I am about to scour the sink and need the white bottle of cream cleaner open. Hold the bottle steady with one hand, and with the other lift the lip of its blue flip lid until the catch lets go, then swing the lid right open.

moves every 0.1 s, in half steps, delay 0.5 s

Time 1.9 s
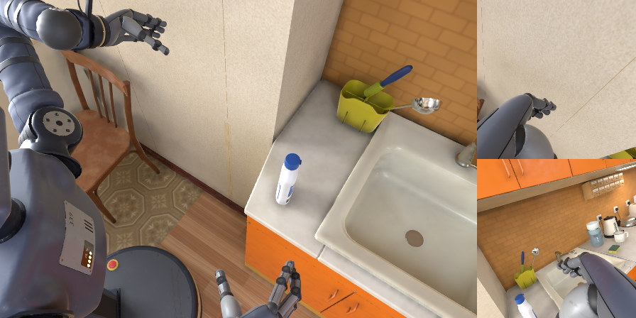C560 R505646282506549587598480505096t515488623i521606624m504606625r487607622l472604602e468695193 L454633408584554507521479405096t515512623i521394624m504394625r487393622l472396602e357627423

hold
R507504507 L509506506498504502500
R518512519498500502500 L526514515493510506500
R531520530 L540530524491518508500
R541528541497500505500 L553546530491524506500
R546532546497500505500 L557562527492530502500e493542507
R550530545497502505500 L553574520493532497500e465518487
R549530541497502505500 L546580505497530495500
R550530543497500505500 L547584492499526496500
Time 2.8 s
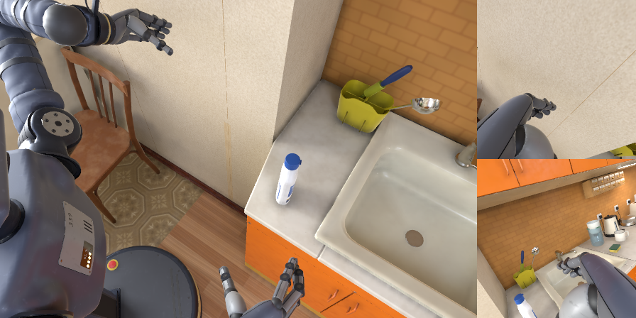C560 R507648284505549587598481505096t515488623i521606624m504606625r487607622l472604602e469695194 L458635410583556501517476404096t515512623i521394624m504394625r487393622l472396602e359630425

R554532544497500505500e519512545 L551586481502524500500
R556534546497502505500 L556584474505520503500
R552534546497502505500 L560576465509516504500
R550532545497502505500 L563568458513514503500
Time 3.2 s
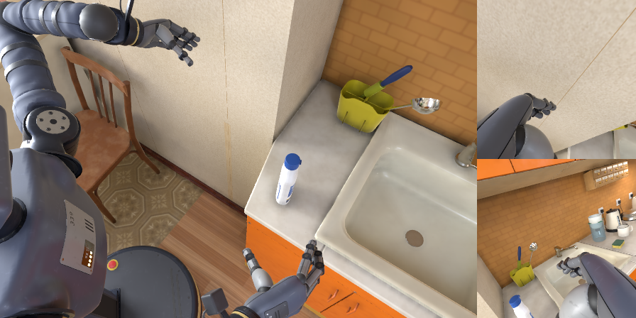C560 R518655294503552586599485505096t515488623i521606624m504606625r487607622l472604602e474697202 L470650414580556479495471404096t515512623i521394624m504394625r487393622l472396602e359639427

R550532545497500505500 L566562454515512501500
R550532545497500505500 L570556451514508499500
R549534547497502507500 L570552445513504495500
R547534548e514504550 L567548439511502492500
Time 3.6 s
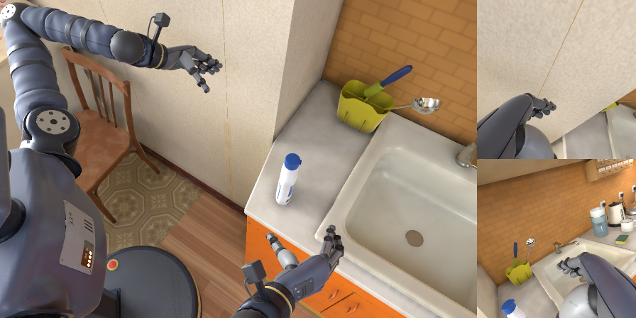C560 R530662304501554584599489506096t515488623i521606624m504606625r487607622l472604602e479699211 L481668409575557467479473406096t515512623i521394624m504394625r487393622l472396602e364641430

R543534550499502504500e512504551 L562546432508498490500
R541534551497500505500e512498551 L554546428508494490500
R539534549497500505500 L544546426508492490500
R532534546497502505500 L532544426509492492500
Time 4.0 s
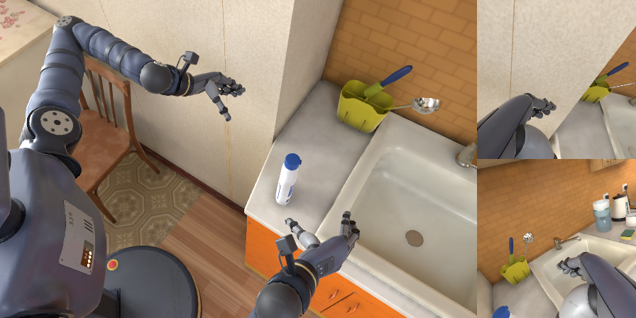C560 R542671316499556583600494506096t515488623i521606624m504606625r487607622l472604602e484699223 L498683397572561467470485406096t515512623i521394624m504394625r487393622l472396602e394661437

R525528540 L519536433509496494500
R517522531498502502500 L508524447509500496500
R510512518 L501514467506500499500
R504504507 L499504486
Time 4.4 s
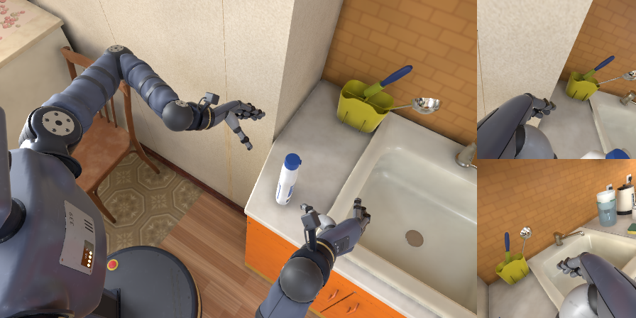C560 R551679327496558582600498506096t515488623i521606624m504606625r487607622l472604602e487698234 L511693382577558474473493404096t515512623i521394624m504394625r487393622l472396602e417681431

hold
hold
R498502500 L504504499t500499500i500501500m500501500r500501500
R499512506 L521522494t500497501i500502501r500502500l500501501
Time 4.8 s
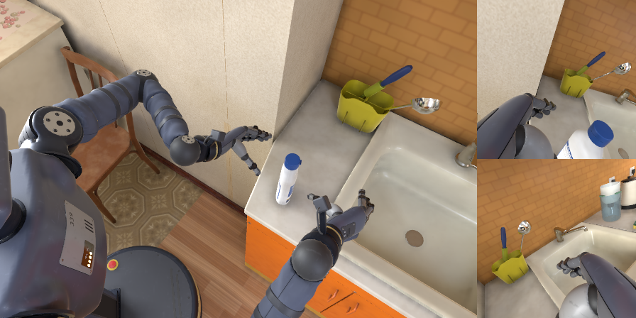C560 R555684334496559581600500505096t515488623i521606624m504606625r487607622l472604602e488698240 L513699371579557478474499403096t515512623i521394624m504394625r487393622l472396602e427690423

R499522516500498500500 L540544488t500490503i500506502m500504501e519516482
R501532524 L554556485t500499500i500501500m500501500e525520474
R502536530e499504513 L560558484502500500500i500499500e528524468
R499534535e504494507 L556556484t500505499e526524468
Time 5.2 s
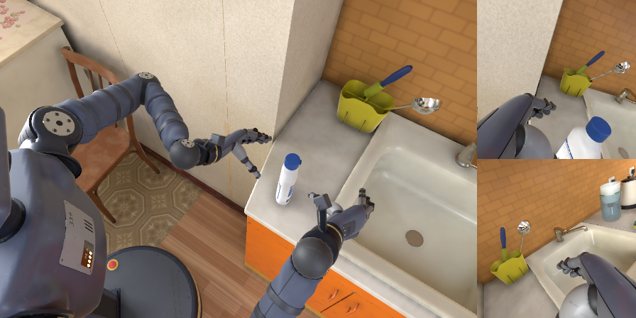C560 R556684334496559581600500505096t515488623i521606624m504606625r487607622l472604602e488698240 L513699370579557479474500403096t515512623i521394624m504394625r487393622l472396602e429691422

R497526537e508488509 L550548486
R499516533e508486511 L539536490
R499508525e506488509 L525522493
R499504513 L512510498
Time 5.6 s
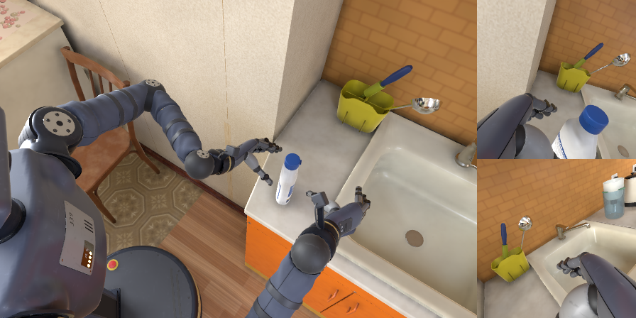C560 R556690338495559581600500506096t515488623i521606624m504606625r487607622l472604602e487699242 L523709367579557479474500403094t515507625i521399626m504396626r488395622l472397603e432694418

R499500504
R498498500500498500500
hold
R502500498500500500500 L500500500
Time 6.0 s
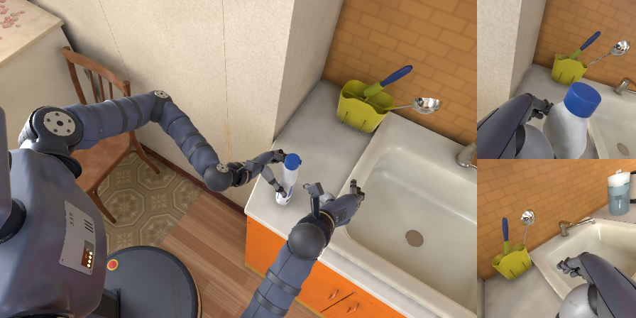C560 R555695346495559581600500506096t515488623i521606624m504606625r487607622l472604602e488697244 L533719365579557479474500403096t515511623i521397625m504395625r488395622l472397603e438699412

hold
R500500500
R499500504 Lt500489501i500507500m500508500r500508500l500505502
R500504510e504494501 Lt500485501i500510500m500512500r500512500l500507504
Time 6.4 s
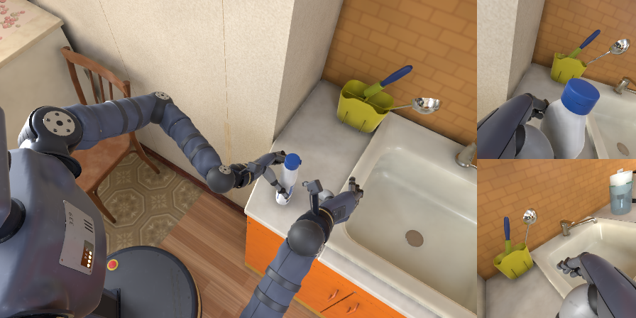C560 R555695347495559581600500507096t515488623i521606624m504606625r487607622l472604602e489696245 L534719364579557479474500403096t515511623i521397625m504395625r488395622l472397603e438699411

R501506514e507488503 Lt500487500i500511500m500512500r500512500
R501508516500498500500e507488505 Lt500490500i500510500m500512500r500512500l501507503
R502508520e506488509 Lt500503500i500511500m500512500r500512500l501508503
R502508520e506488511 Lt500491500i500501500m500501500r500501500
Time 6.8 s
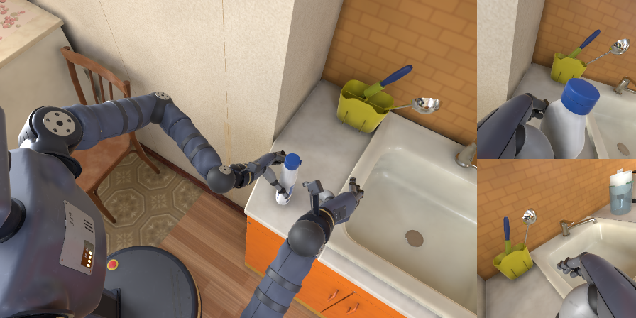C560 R555695347495559581600500506096t515488623i521606624m504606625r487607622l472604602e489696245 L534719364579557479474500403094t515508624i521399626m504398625r488397622l472398604e438699411

R500506520500498500500e506486511 Lt501473499i500503500m500501500r500501500
R500506520e506486511 Lt502458495i500508500m500503499r500502500
R499504523e505488513 Lt501460494i499515500m500509499
R499504523500498500500e502494518 Li499518500m500512499l500501500
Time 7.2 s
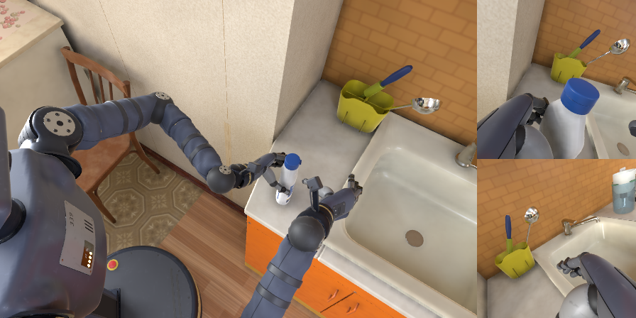C560 R556697351494559581600500507096t515488623i521606624m504606625r487607622l472604602e490694247 L534720364579557479474501403074t515500624i521413626m504411626r487412622l473408608e438699411

R497500525 L498504502
R493502528 L498510502
R492502528 L500516502
R488500523 L500520502
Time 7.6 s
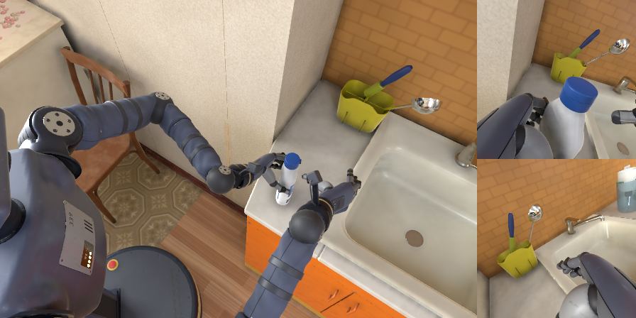C560 R556698355493559581600500508096t515488623i521606624m504606625r487607622l472604602e491691248 L534719364579557479474501403071t516495624i521410625m504408625r487409622l473411609e438699411

R489498515 L500522502
R492498510 Lt497463493r501506500
R496494509t503497499
R496490509 L504520497t495463493
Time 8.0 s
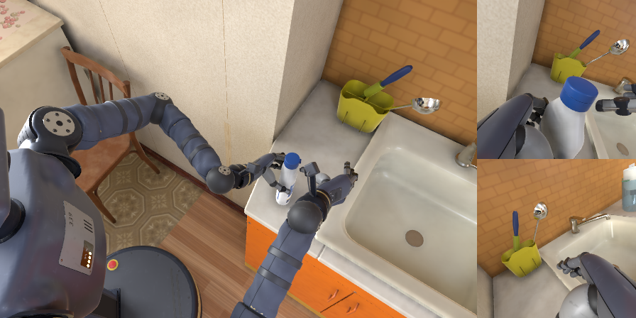C560 R554698361492559581600500509096t515488623i521606624m504606625r487607622l472604602e491690254 L534720364580557479474501403070t517495625i521411625m504408625r487409621l473412609e438700410

R493486507t506495499
R493484507t507493499 Lt494463494m501512499
R495484507500498502500t507492498
R495480507t509491498
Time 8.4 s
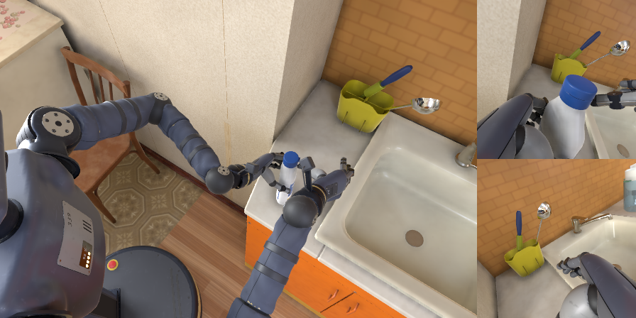C560 R553697363493559581600500509096t512491624i521606624m504606625r487607622l472604602e491690255 L533720365580556480475501403070t519494624i521411625m504408625r488410621l473412609e438700411

R489474508500496502500t511490497 Lt499462494m499510500r500505500
R480476512500492500500t507491497
R475478515500488500500t498500500
R469480517500484502500t496504501
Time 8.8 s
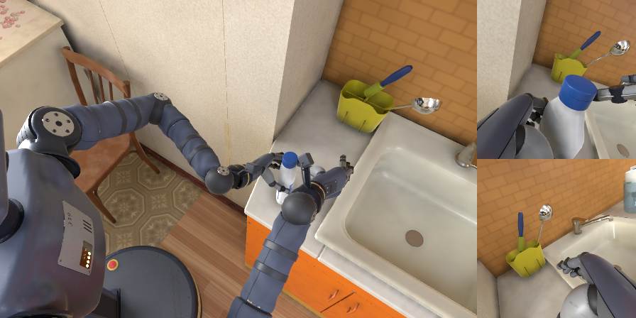C560 R552695363493559580600500509096t509493624i521606624m504606625r487607622l472604602e492689255 L533720364580556480475501403070t518495624i521411625m505409625r488410621l473412609e438700411

R465488519500482500500t496505502
R463498520498482500500
R465506517500484500500
R471514516500486500500
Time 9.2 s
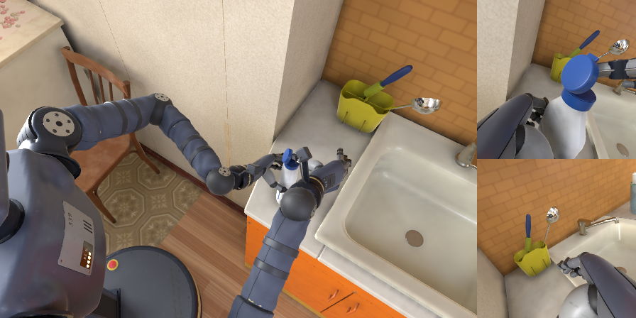C560 R547689365488559580599500516096t519483621i521606624m504606625r487607622l472604602e493686255 L534720364580557480474501403070t519495624i522412626m504408625r488409621l473412609e438700410

R480520512500490502500
R489516508
R498504502
R512488498498504500500t498500500
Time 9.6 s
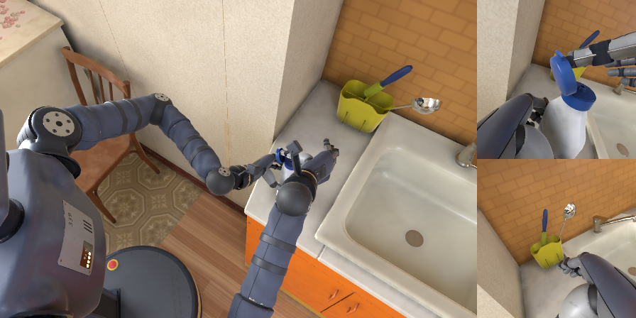C560 R540687369478559578596500527096t516488623i521606624m504606625r487607622l472604602e493685256 L534720364580557480474502403070t519495624i522412626m504408625r488409621l473412609e438700410

R525474485500508500500t498499500
R533470463500514498500
R526478460500514498500e503500475
R514490481
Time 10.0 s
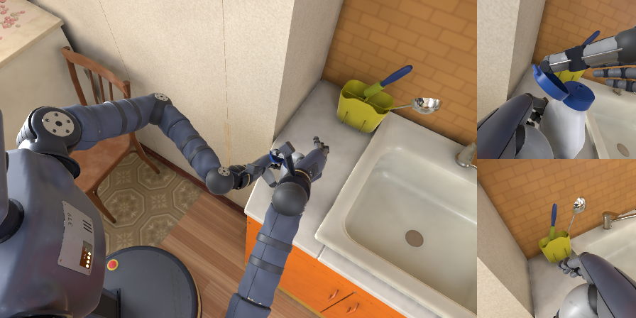C560 R535689371473558577594500533096t517488623i521606624m504606625r487607622l472604602e493687256 L533720364580557480474502403070t519495624i521412626m504408625r488409621l473412609e438700410

Lt497462494m501511499
hold
hold
hold
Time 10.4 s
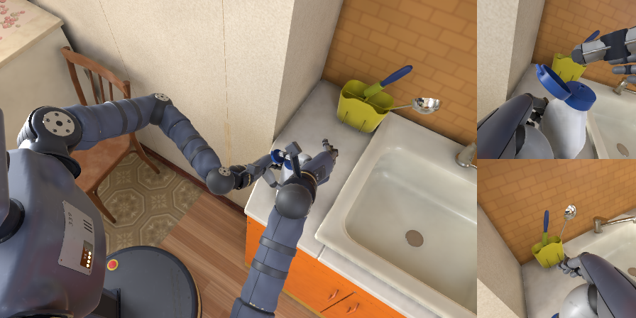C560 R540684365480559578597500526096t515488623i521606624m504606625r487607622l472604602e494685253 L534720364580557480474502403070t519495624i522412626m504408625r488409621l473412609e438700410

hold
R505504503
hold
hold
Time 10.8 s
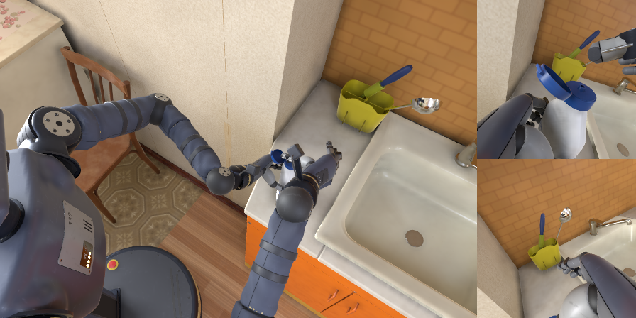C560 R541683364481559579597499524096t515488623i521606624m504606625r487607622l472604602e494685252 L534720364580557480474502403070t519495624i522412626m505408625r488409621l473412609e438700410

hold
R518494480500504502500 L498510502t498481499i499509500m500505500r500503500
R536486456498508502500 L498504502t501500500i500501500m500501500r500501500
R549480433498510500500 L500500502t500501500i500498500m500498500r500498500l500498500
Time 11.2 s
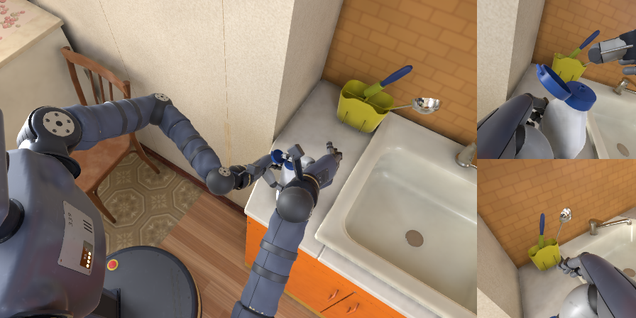C560 R541684364481559579597499524096t515488623i521606624m504606625r487607622l472604602e494685252 L534720364580557480474502403070t519495624i522412626m505408625r488409621l473412609e438700410

R557474421500512500500 L500494500t500501500i500497500m500497500r500497500l500497499
R559472418500512500500 Lt500502500i500496500m500496500r500495500l500496499
R556472423500512500500 L496496501t499508500i500492500m500492500r500492500l500493497
R544480438500510500500 L481496506t497514499i499486499m499488500r500487500l499487494
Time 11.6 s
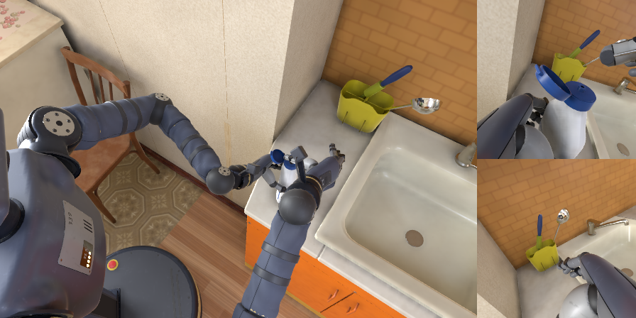C560 R545682359483559579598500521096t515488623i521606624m504606625r487607622l472604602e494684249 L534720364579557479474501403072t519497624i522412625m505408625r488409621l473412609e438700410

R533486454500506500500 L463492510t497512498l500491496
R518492476 L442482514t498506499l500493497e468488531
R505496493500502500500 L426470519t499501500l499495497e459480541
L422456520t499499500l499496498e457476539
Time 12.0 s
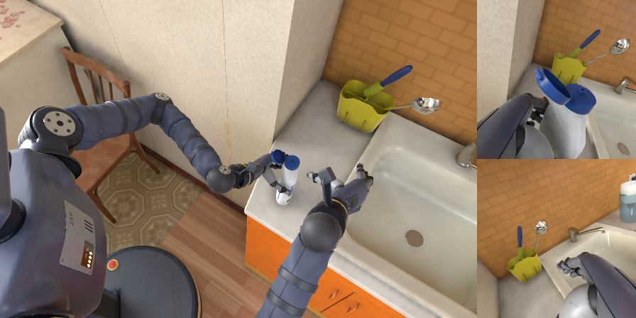C560 R556677344489559580599500513096t515488623i521606624m504606625r487607622l472604602e496681241 L534719364579557479474501403079t519500624i522407626m505405625r488405621l473409609e438700410

L428448519e461472537
L444452514e471474528
L463462508e485480517
L482478504
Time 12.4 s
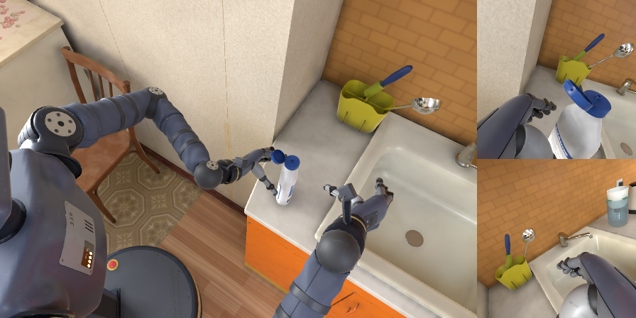C560 R563674336492559580600501509096t515488623i521606624m504606625r487607622l472604602e496679236 L522715368579557479474501403096t516513623i521395624m504394625r488394621l473399604e431697417

hold
hold
hold
hold
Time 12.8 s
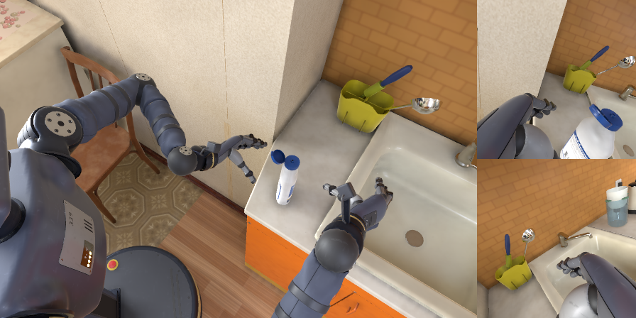C560 R562674336492559581600501509096t515488623i521606624m504606625r487607622l472604602e496679236 L509705371579557479474500403096t515512623i521395624m504394625r488393621l472396602e424692423

hold
R500498498
R498498498
hold
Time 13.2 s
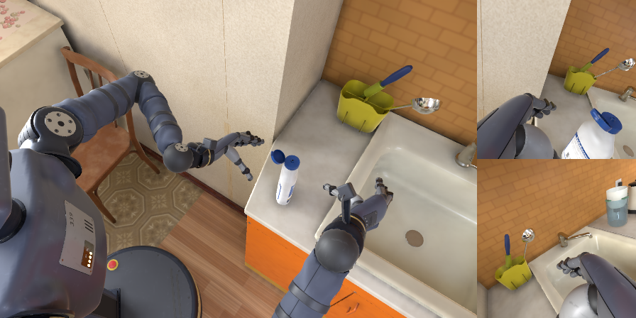C560 R563674336492559580600501509096t515488623i521606624m504606625r487607622l472604602e496679236 L508704371579557479474500403096t515512623i521395624m504394625r488393621l472396602e424691424

hold
hold
hold
hold
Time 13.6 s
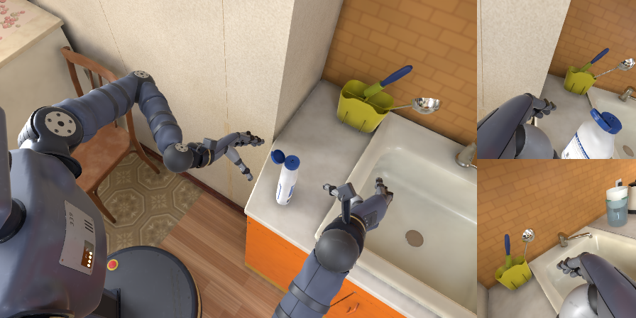C560 R562674336492559581600501509096t515488623i521606624m504606625r487607622l472604602e496679236 L508704371579557479474500403096t515512623i521395624m504394625r488393621l472396602e424691424

hold
hold
hold
hold
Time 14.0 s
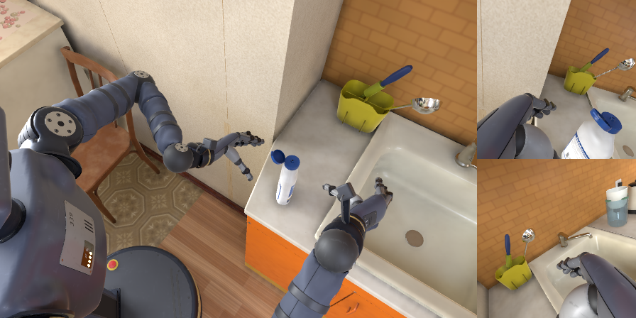C560 R562674336492559580600501509096t515488623i521606624m504606625r487607622l472604602e496679236 L508704371579557479474500403096t515512623i521395624m504394625r488393621l472396602e424691424

hold
hold
hold
hold
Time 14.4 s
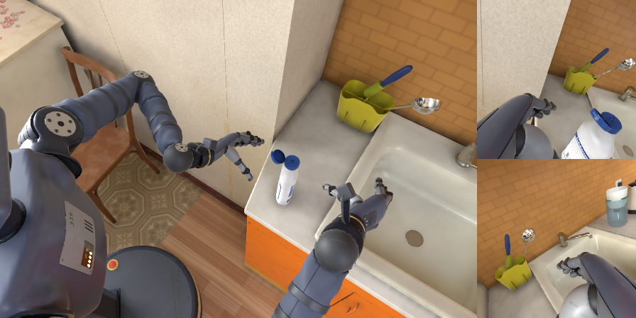C560 R562674336492559580600501509096t515488623i521606624m504606625r487607622l472604602e496679236 L508704371579557479474500403096t515512623i521395624m504394625r488393621l472396602e424691424

hold
hold
hold
hold
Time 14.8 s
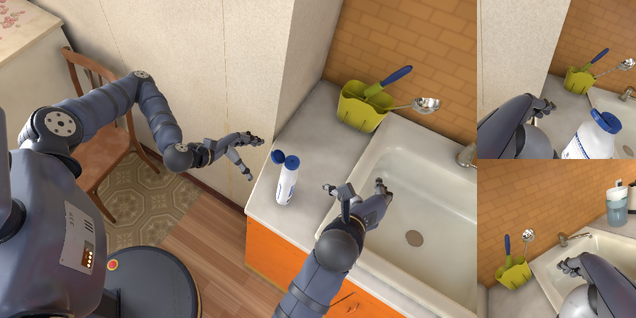C560 R562674336492559580600501509096t515488623i521606624m504606625r487607622l472604602e496679236 L508705371579557479474500403096t515512623i521395624m504394625r488393621l472396602e424691424

hold
hold
hold
hold
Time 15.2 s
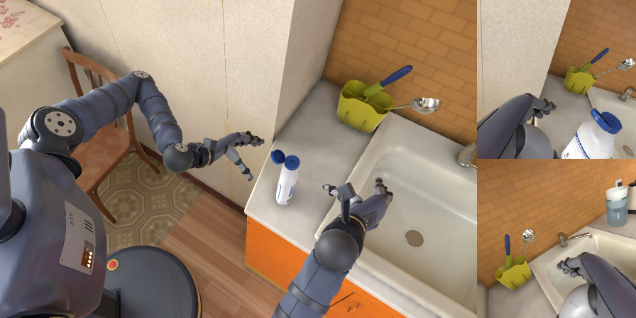C560 R562674336492559580600501509096t515488623i521606624m504606625r487607622l472604602e496679236 L508705371579557479474500403096t515512623i521395624m504394625r488393621l472396602e424691424

done
